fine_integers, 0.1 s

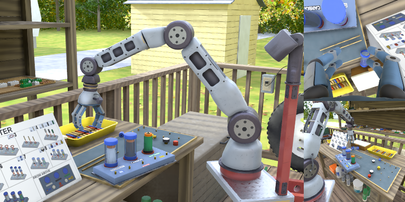R 901 -224 197, 9 4 -100, 87 49 10, 64, tips 18 -40 147, 18 40 146, -18 40 146, -18 -41 146. Base. Camera 914 1265 670, -18 -95 -24, -98 18 1
90096,-22449,19680,15538,26608,1180,6409,1820,-4010,14653,1842,3998,14643,-1842,3976,14635,-1842,-4054,14620,0,0,0

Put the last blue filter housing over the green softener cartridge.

94129,-25608,17475,15489,26296,1808,6424,1821,-4063,14654,1842,4024,14646,-1842,4013,14637,-1842,-4091,14622,12,6,-1
